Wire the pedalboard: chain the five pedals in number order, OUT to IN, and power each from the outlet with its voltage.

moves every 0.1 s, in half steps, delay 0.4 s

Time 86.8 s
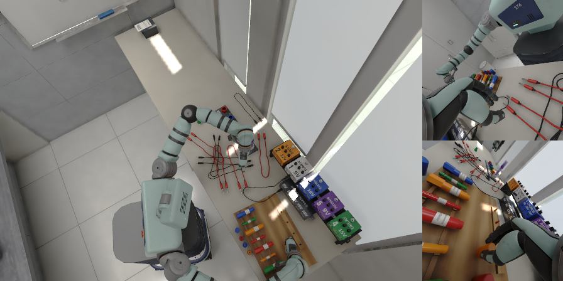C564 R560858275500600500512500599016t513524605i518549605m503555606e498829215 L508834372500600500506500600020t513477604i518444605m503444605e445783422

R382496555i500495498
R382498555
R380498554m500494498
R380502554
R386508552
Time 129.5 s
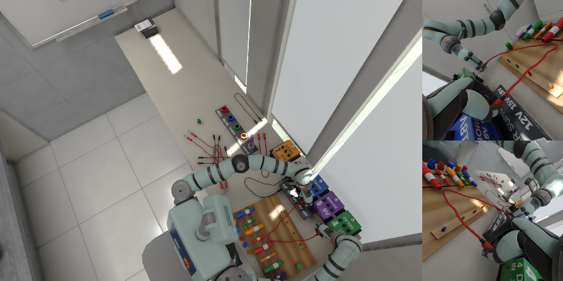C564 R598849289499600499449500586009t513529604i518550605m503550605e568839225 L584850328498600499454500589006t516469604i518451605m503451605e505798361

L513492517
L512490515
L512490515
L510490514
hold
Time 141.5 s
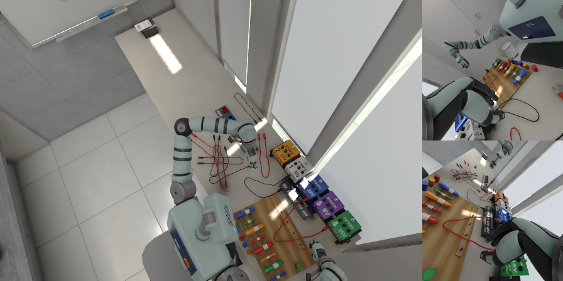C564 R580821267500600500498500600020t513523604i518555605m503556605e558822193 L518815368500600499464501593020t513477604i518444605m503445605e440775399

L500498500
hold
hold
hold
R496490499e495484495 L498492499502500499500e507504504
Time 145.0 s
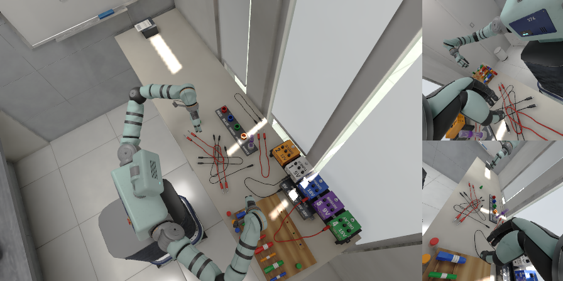C564 R511814316500600500497500600020t513523604i518555605m503556605e485801233 L449807416500600500464500593020t513477604i518444605m503445605e377781450

hold
hold
hold
hold
hold
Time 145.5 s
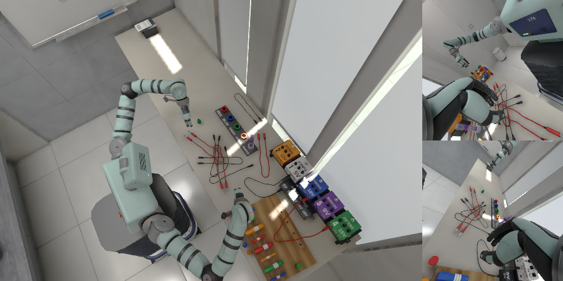C564 R501813323500600499497501600020t513523604i518555605m503556605e473801242 L439807423500600500463500593020t513477604i518444605m503445605e365781458

hold
hold
hold
hold
L499496496498500499500
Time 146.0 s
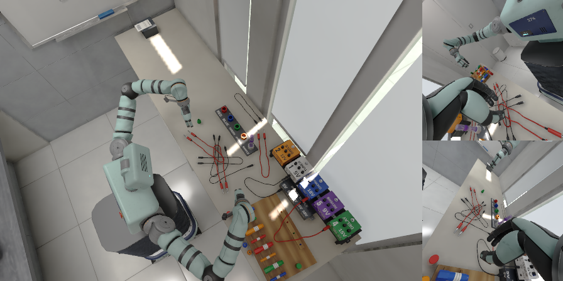C564 R502814322500600500497500600020t513523604i518555605m503556605e473801241 L440807423500600500463500593020t513477604i518444605m503445605e365781458

L503492489494500493500
L509490479489500491500
L514486469482500486500e504504501
L522478461476500482500e502500499
L527470453471498477500e504504501
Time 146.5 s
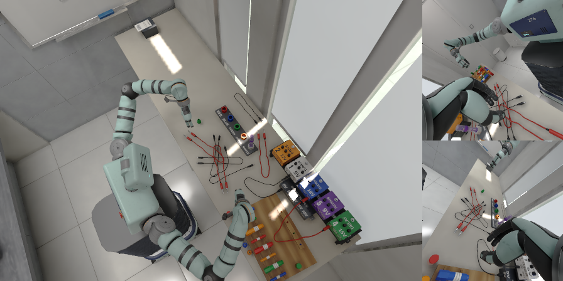C564 R502814322500600500497500600020t513523604i518555605m503556605e473801242 L441807422501600499463501593020t513477604i518444605m503445605e365781458

L529462448462494475500e503510503
L533450447456488475500e499506502
L536440451450482476500e501506502
L540432458444476478500e505510503
L546426471441468481500e504516505
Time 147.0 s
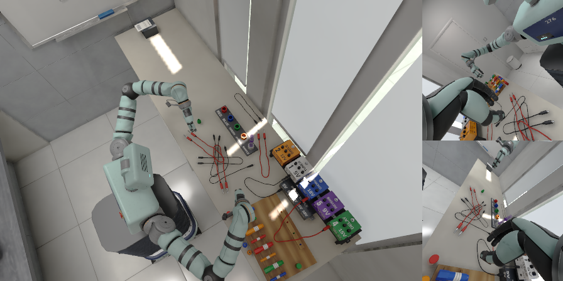C564 R502814322500600500497500600020t513523604i518555605m503556605e473801242 L447801411517596478465527590020t513477604i518444605m503445605e365782459

L548426487437460488500e501512504
L552434507435452497500e501512504
L555448528435446505500e502518506
L552470546438442515500e502518506
L548498561442438524500e499512504
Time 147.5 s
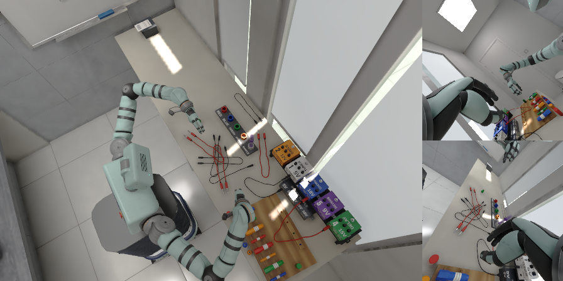C564 R502814322500600500497500600020t513523604i518555605m503556605e473801241 L460783399543570443458572556020t513477604i518444605m503445605e365784459

L536518571452434530500e497512505
L520540573464434537500e499508502
L503560570473438545500e499508502
L485572564481442551500e499508502
L468582557490448555500e498502501
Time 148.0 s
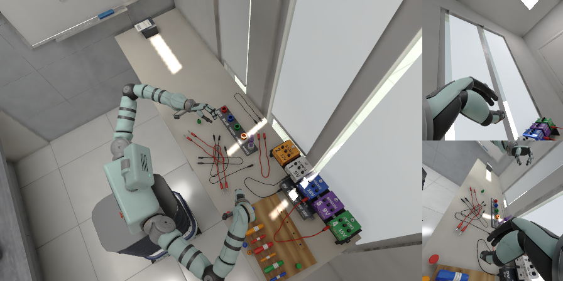C564 R502814322500600500497500600020t513523604i518555605m503556605e473801242 L476775410569543442437576482020t513477604i518444605m503445605e364786460

L451588547497456557500e496502501
L437584536502464560500e496500501
L426578526506470559500e498500501
L420568520510476558500e502500499
L421556515511484555500e501504502
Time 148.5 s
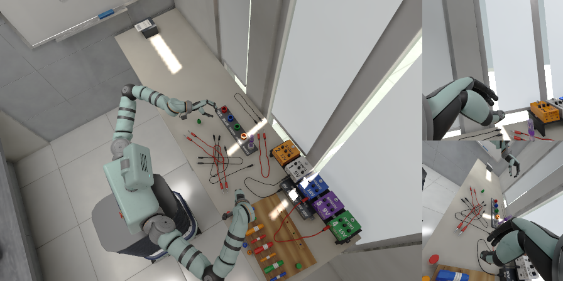C564 R502814322500600500497500600020t513523604i518555605m503556605e473801242 L473795429569567471435538434020t513477604i518444605m503445605e363787461

L425542512514490550500e502504501
L432532510514494544500e502498499
L440522508513498538500e502498499
L450514506510500530500e502504501
L462508504508500523500e504504501
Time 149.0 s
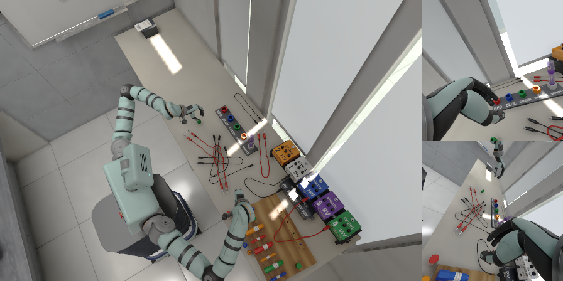C564 R502814322500600500497500600020t513523604i518555605m503556605e473801242 L452815435531594489439510422020t513477604i518444605m503445605e361788461

L472504504507500517500e508504500
L484500502505500509500e506504500
Le502498499
hold
hold
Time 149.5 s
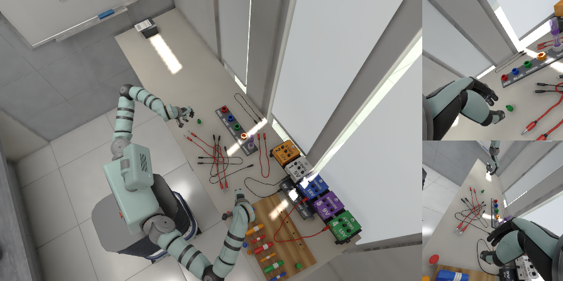C564 R502814322500600500497500600020t513523604i518555605m503556605e473801242 L438821437503600499438501421020t513477604i518444605m503445605e360788461

hold
L497520497
L498546492
L497570490
L497584488500500500500
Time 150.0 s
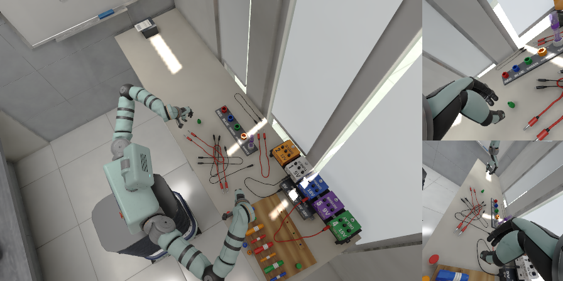C564 R502814322500600500497500600020t513523604i518555605m503556605e473801242 L437821438500600500438500421020t513477604i518444605m503445605e360787461

L497590490
L498590492
L498582499
L498570507
L497550513500500500500
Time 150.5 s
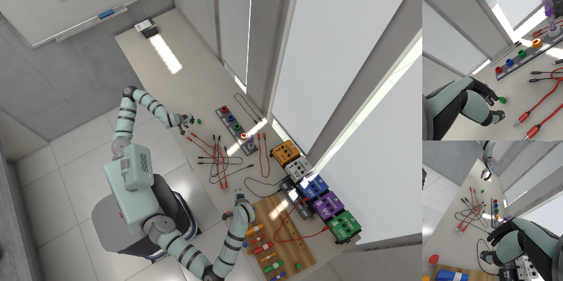C564 R502814322500600500497500600020t513523604i518555605m503556605e473801242 L437839435500600500438500421020t513477604i518444605m503445605e362793462

L497530513
L498512509
hold
L498496501500500500500
hold
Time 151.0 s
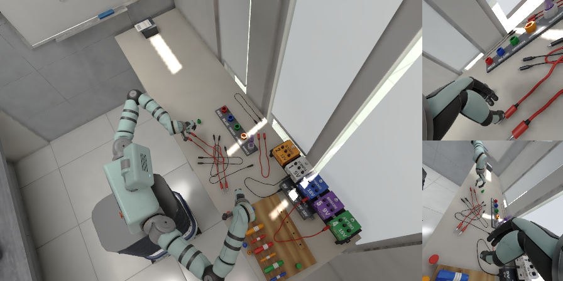C564 R502814322500600500497500600020t513523604i518555605m503556605e473801242 L437858437500600500438500421020t513477604i518444605m503445605e363804464

L498500499
L503518495500502500500
L507538494
L505548495
L501548498t500498500i500501500m500503500
L499534498t500495500i500503500m500505500
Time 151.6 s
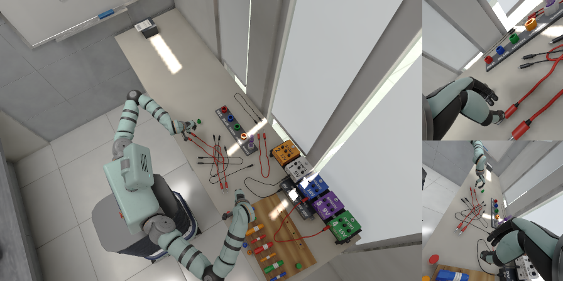C564 R502814322500600500497500600020t513523604i518555605m503556605e473801242 L437860438500600500438500421020t513477604i518444605m503445605e362806464

L498516499m500505500
Lt500496500i500503500m500505500
L498502501t500495500i500503500m500505500
Lt500501500i500503501m500500499
Li500504501m500499500
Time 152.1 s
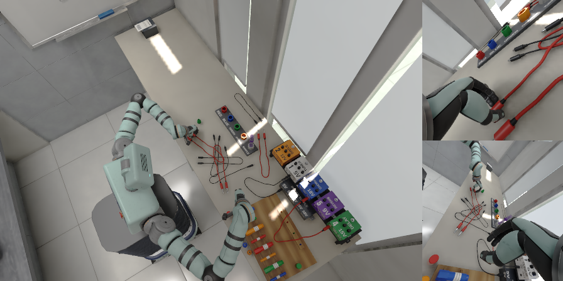C564 R502814322500600500497500600020t513523604i518555605m503556605e473801242 L438871437499600500438500422015t513475604i518446605m503448605e365813464

Li500505500
L496502501t500495499i500502499m500501500
Lt501488497i500505498m500504499
Lt502482494i499509496m500506497
Lt502481493i499511495
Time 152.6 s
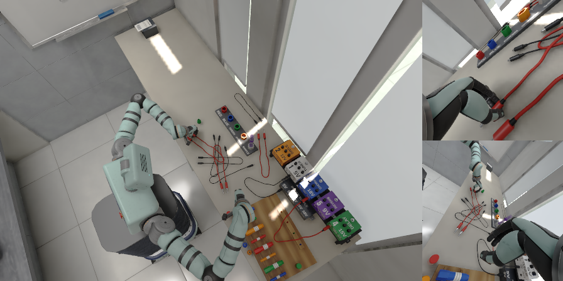C564 R502814322500600500497500600020t513523604i518555605m503556605e473801242 L438871437500600500438500422012t513475605i518450606m503449605e365813464

Li499512495m501506497
L498496499
L501476496t501483494
L505448488
L513422478
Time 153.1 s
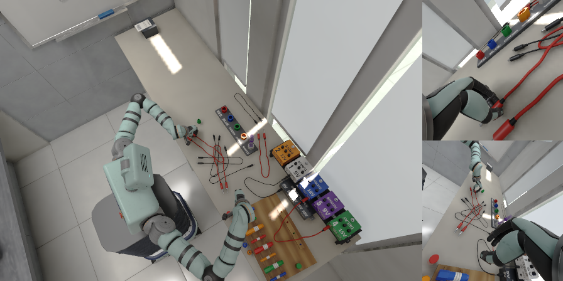C564 R502814322500600500497500600020t513523604i518555605m503556605e473801242 L438871437500600500438500422009t513472604i518450605m503450605e365814464

L520408468502498499500
L528406459506500498500
L537408454508502500500
L543412451512504499500
L547414446516504498500
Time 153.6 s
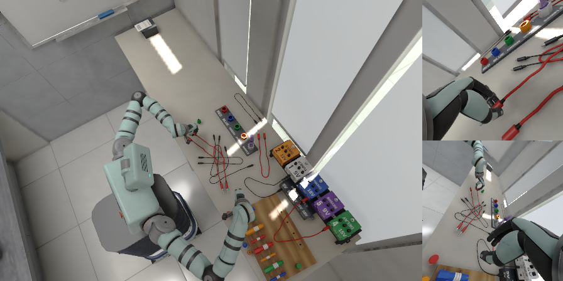C564 R502814322500600500497500600020t513523604i518555605m503556605e473801242 L440859433500600500438500422009t513472604i518451605m504450605e368808464

L549416445516504498500
L551418444515506496500
L552420446517508495500
L552422448517508495500e558462440
L556426447515508494500e556474439
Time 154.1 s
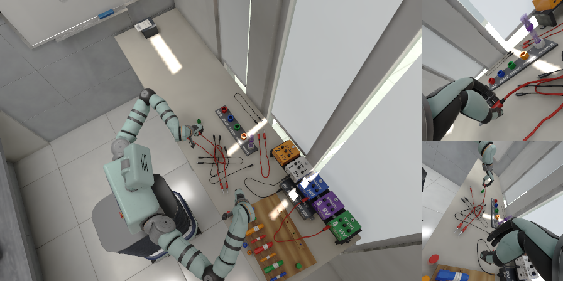C564 R502814322500600500497500600020t513523604i518555605m503556605e473801242 L452835421501599511436509424009t513472604i518451605m504450605e386793456

L562430446517508493500e555478435
L564432447519510493500e552486434
L564432447518512491500e547492435
L561432452518514491500e547506437
L559426457520516490500
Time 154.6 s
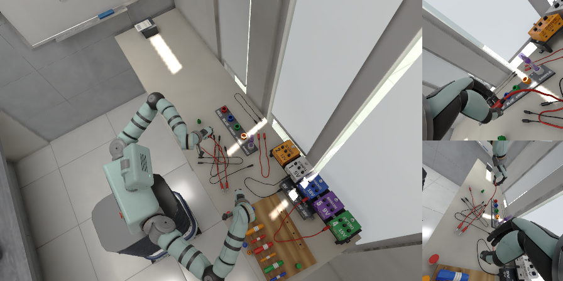C564 R502814322500600500497500600020t513523604i518555605m503556605e473801242 L468815406506596527432523431009t513472604i518451605m504450605e402779439

L552416463522518488500
L543412469522520488500
L533410478522522488500
L523414487520522488500
L513430494514518490500
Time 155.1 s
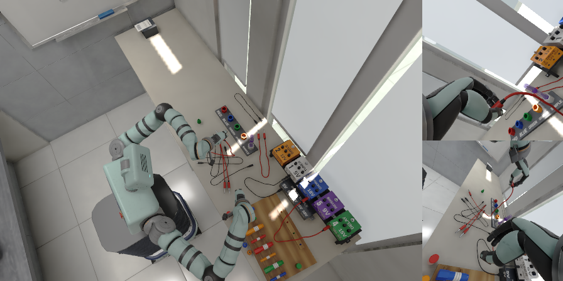C564 R502814322500600500497500600020t513523604i518555605m503556605e473801242 L487795393516589543426539445009t512472604i518451605m504450605e415776421

L506450498511514493500t503483494i499511496
L502472499
hold
hold
hold
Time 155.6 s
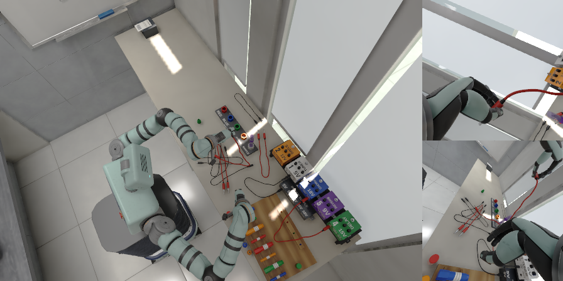C564 R502814322500600500497500600020t513523604i518555605m503556605e473801242 L495773388531579552422553466009t512472604i518451605m504450605e417774412

hold
hold
L494498502
L495498504
hold
hold
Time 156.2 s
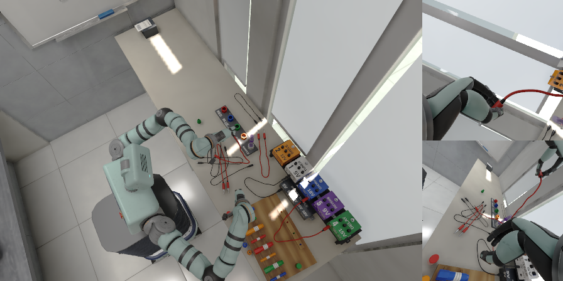C564 R502814322500600500497500600020t513523604i518555605m503556605e473801242 L496771388533578553422554469009t513472604i517451605m504450605e417773412

hold
L496478499503504497500
L495458497507510494500
L495440497509516493500
L496426499510520491500
L494420502512524491500
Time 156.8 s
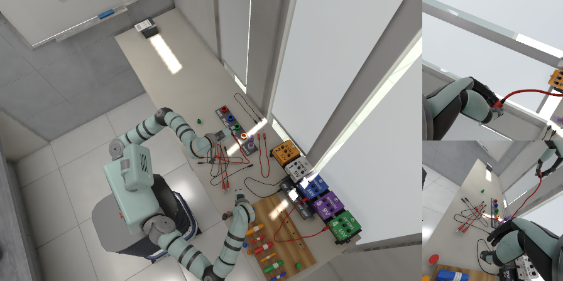C564 R502814322500600500497500600020t513523604i518555605m503556605e473801242 L496772389533578553422554469009t513472604i517451605m504450605e417773413

L492420502510526491500
L489422505508530492500
L486424510506534492500
L482424517506536490500
L479428520504536493500
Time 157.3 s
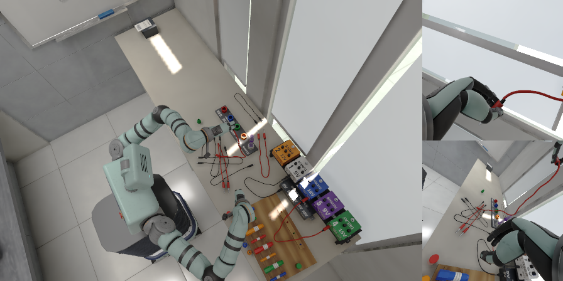C564 R502814322500600500497500600020t513523604i518555605m503556605e473801242 L496755388546571553422561486009t513472604i517451605m504450605e414768414

L480444516503528495500
L486464510501520496500
L493482506
hold
hold
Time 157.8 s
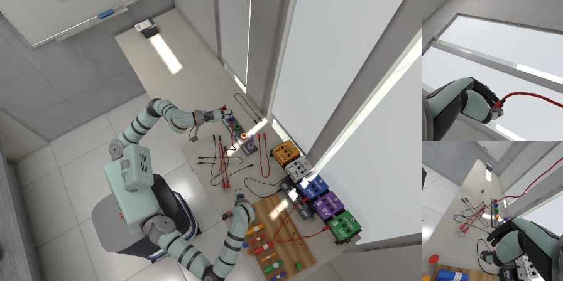C564 R502814322500600500497500600020t513523604i518555605m503556605e473801242 L493735390565564540426566514009t513472604i517451605m504450605e408765421

hold
hold
hold
hold
L496496499500502500500
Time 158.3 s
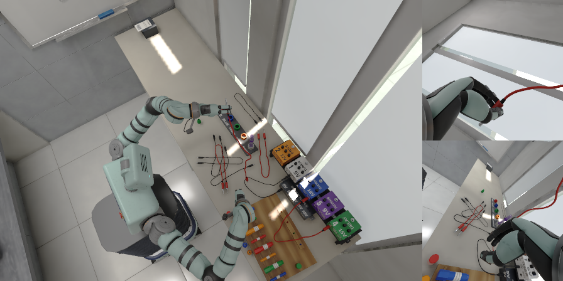C564 R502814322500600500497500600020t513523604i518555605m503556605e473801241 L492730392570563534429567521009t513472604i517451605m504451605e406765423

hold
hold
hold
hold
hold
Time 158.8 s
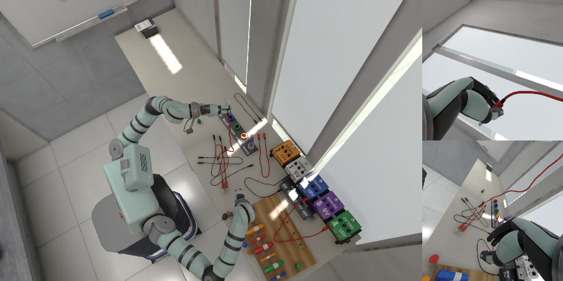C564 R502814322500600500497500600020t513523604i518555605m503556605e473801242 L492730392570563534429567521009t513472604i517451605m504450605e406765423

hold
hold
L494498502
hold
hold
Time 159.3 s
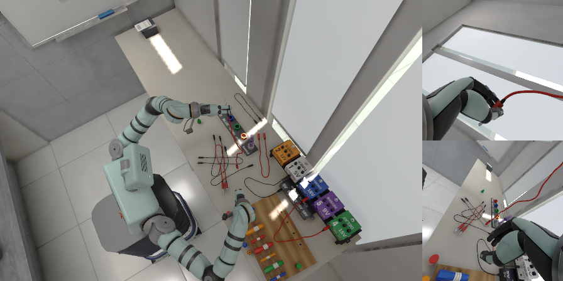C564 R502814322500600500497500600020t513523604i518555605m503556605e473801242 L492730391570563533429567522009t513472604i517451605m504450605e406765423

L496496501
hold
hold
hold
hold
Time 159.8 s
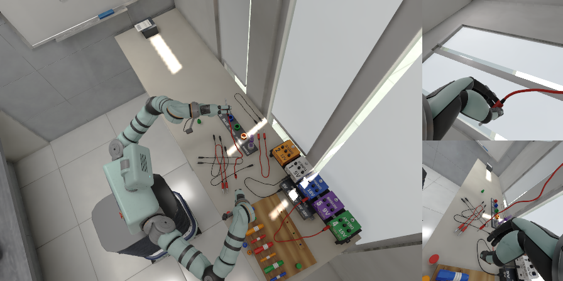C564 R502814322500600500497500600020t513523604i518555605m503556605e473801242 L492730392570563533429567522009t513472604i517451605m504450605e406765424

hold
hold
hold
hold
hold
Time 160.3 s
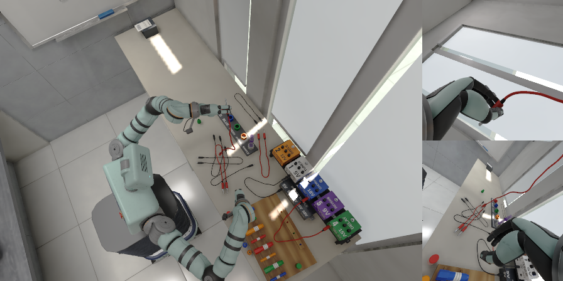C564 R502814322500600500497500600020t513523604i518555605m503556605e473801242 L492730392570563533429567522009t513472604i517451605m504450605e406765424

hold
hold
hold
hold
hold
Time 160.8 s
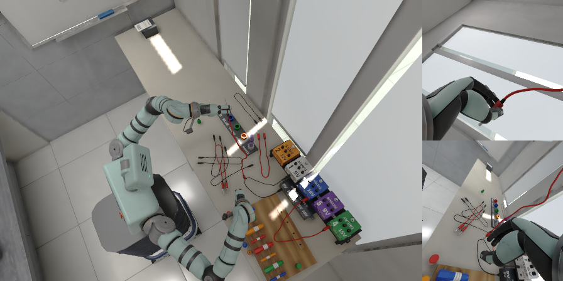C564 R502814322500600500497500600020t513523604i518555605m503556605e473801242 L492730392570563533429567522009t513472604i517451605m504451605e406765424

hold
hold
hold
Lt501483494i500511496m499506498
hold
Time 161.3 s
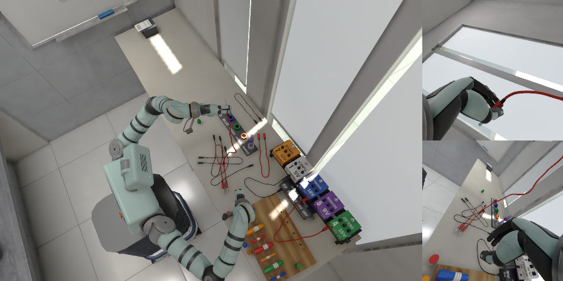C564 R502814322500600500497500600020t513523604i518555605m503556605e473801242 L492730392570563534429567522009t513472604i517451605m504450605e406765424

hold
L482496519500508500500
L469496540500516500500
L457498562499524498500e466526565
L450498574500532500500
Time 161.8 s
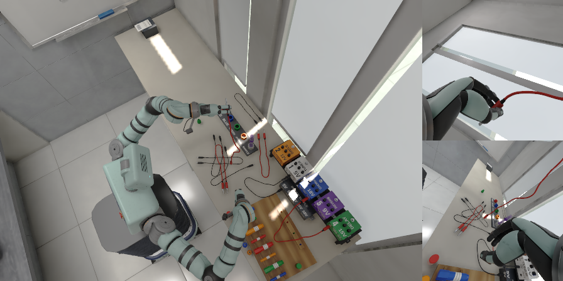C564 R502814322500600500497500600020t513523604i518555605m503556605e473801242 L492730392570563534429567522009t512472604i518451605m503450605e406765424

L445498577500536500500
L442496576500536500500
L440498577500536500500
L440498577501536502500
L438500577501536502500
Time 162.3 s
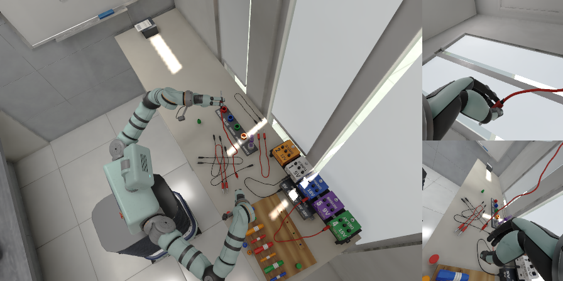C564 R502814322500600500497500600020t513523604i518555605m503556605e473801242 L485731403575563521434567534009t512472604i519451605m502450605e399771437

L439504573499538502500
L441516566501536504500
R495498504 L446534554502530506500
R482506524 L456556535502522508500
R468518548 L466576520503512512500
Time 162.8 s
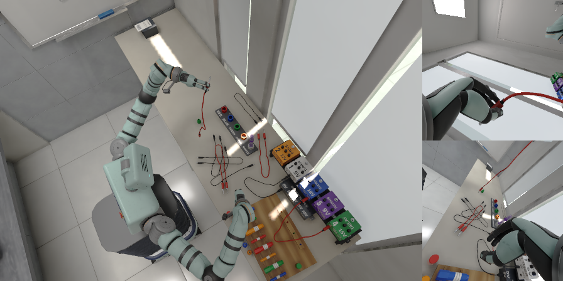C564 R502814322500600500497500600020t513523604i518555605m503556605e473801241 L469731423578563495449567554009t512472604i519451605m502450605e389780450

R452528573 L468584511502504516500
R440532591 L466584505503502520500
R436536599 L466582503505498526500
R434538601 L466582503505496528500
R433538603 L469582507505496528500
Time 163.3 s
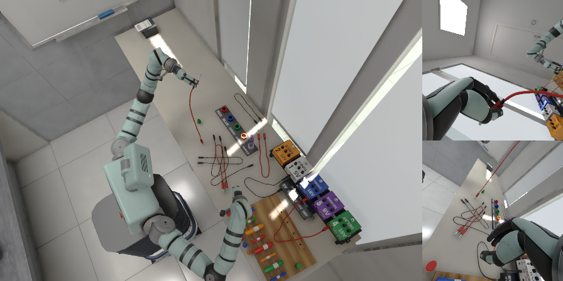C564 R499816327500600500497500600020t513523604i518555605m503556605e475803244 L456743435571567479459563566009t512472604i519451605m502450605e382790457

R433538603 L472582510505494528500
R433540603 L472582512506494529500
R432540602502502499500e517534614 L471582514508494531500
R432540602e507536616 L473580516508496531500
R434540601e497532617 L473580516508496531500t503483494m501506497
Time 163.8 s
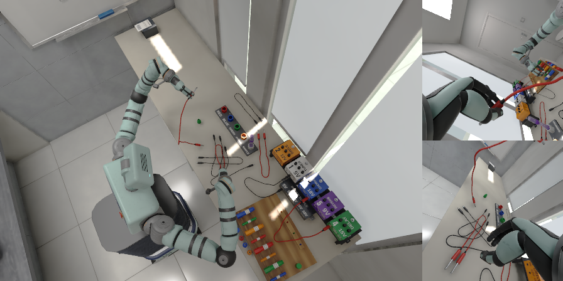C564 R482827354500600499497501600020t513523604i518555605m503556605e486810264 L447767437555582484445550567009t512472604i519451605m502450605e369800463

R435542603 L474580518507494531500
R436542600 L477578521507494531500
R439540596 L479574520507496531500
R445538586 L480566518508496529500
R457532564 L485552514506496523500
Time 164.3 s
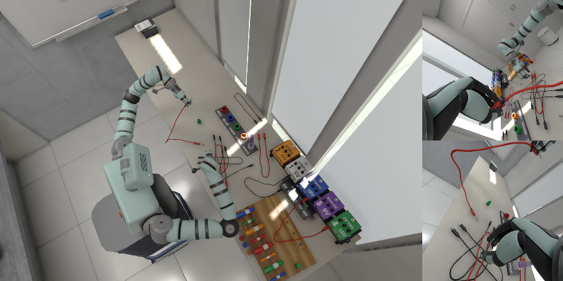C564 R464838383501600499498501600020t513523604i518555605m503556605e490817294 L439792441531595492431528566009t512472604i519451605m503450605e357804464

R472524541 L492534508505498517500
R487512520 L497514503503498510500
hold
hold
hold
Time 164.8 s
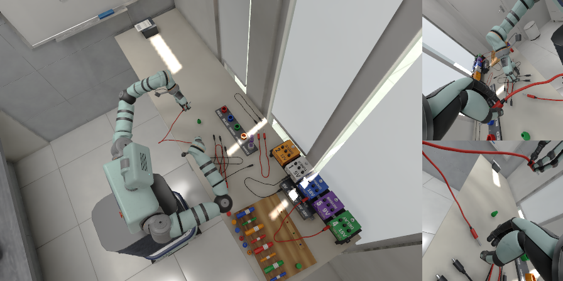C564 R448849407500600499498501600020t513523604i518555605m503556605e482822320 L433812448504600498423504564009t513472604i519451605m503451605e352805464

hold
hold
L501496496
R501498496 L502496493
hold
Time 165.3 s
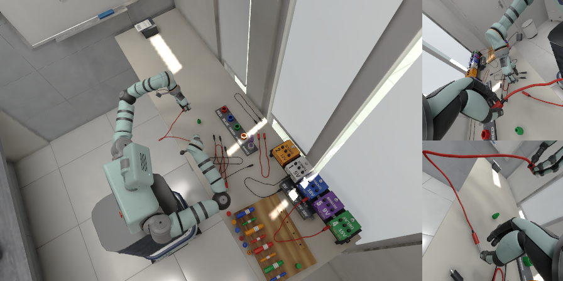C564 R447851410500600500498500600020t513523604i518555605m503556605e481824323 L433814448500600500422500563009t513472604i519451605m503451605e352805464

hold
L499496496
hold
R498498501500504500500
R494500514500520500500
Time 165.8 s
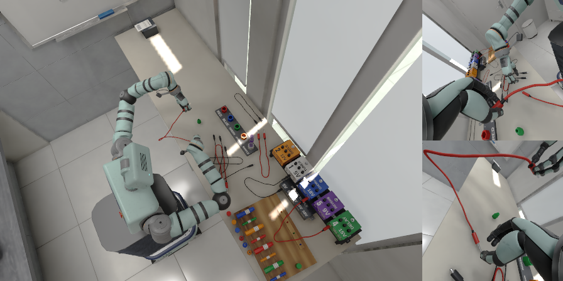C564 R447851410500600500498500600020t513523604i518555605m503556605e481824323 L433814448500600500422500563009t513472604i519451605m503451605e353805464

R489504528500534500500e479498537
R485516537500544500500
R484530540500548500500
R489548534502540499500
R492564523502528499500
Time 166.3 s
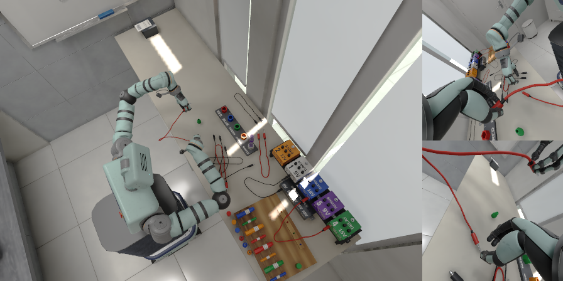C564 R446852412500600500505500600020t513523604i518555605m503556605e480823325 L433814448500600500422500563009t513472604i519451605m503451605e353805464

R494564510502516499500
R496552501t500503500i500498500m500497500
R497534497t500505500i500496500m500496500
R499516496500500500500m500496500
R499504498t500504500i500496500m500496500
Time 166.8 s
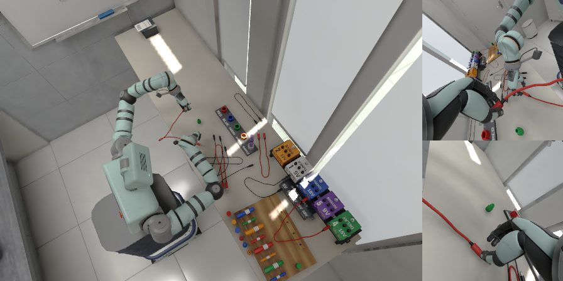C564 R443863421500600499540501591020t513523604i518555605m503556605e472826335 L433814448500600500422500563009t513472604i519451605m503451605e353805464

Rt500505500i500496500m500496500
Rt500501500i500496500m500501500
Rt500502499i500499500m500499500
Rt501509497i500496498m500497499
Rt501516495i500493497m500495498
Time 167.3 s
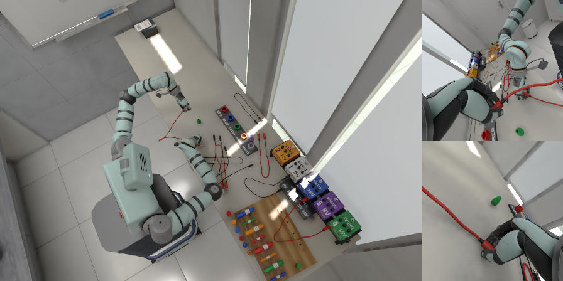C564 R443871422500600500543500590013t513526605i518552605m503552605e470831335 L433814448500600500422500563009t513472604i519451605m503451605e353805464

Rt502519493i499490496m500494497
hold
hold
Rt502517494m501495498
R501500496
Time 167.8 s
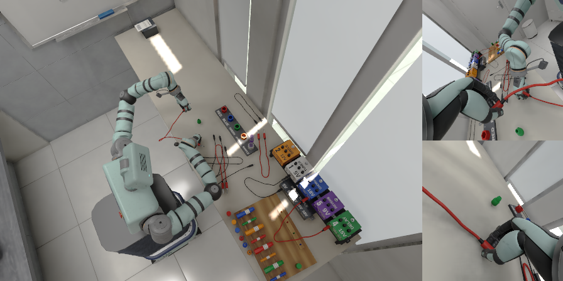C564 R443871422500600500543500590010t513527604i518549605m503550605e470831336 L433814448500600499422500563009t513472604i519451605m503451605e353805464

R509482487500496500500 L507496488500502500500
R522458473500490500500 L516494477
R534432459502484499500 L527492463502504499500
R544414449500478500500 L533490454502506499500
R550406441500472500500 L538490448500508500500
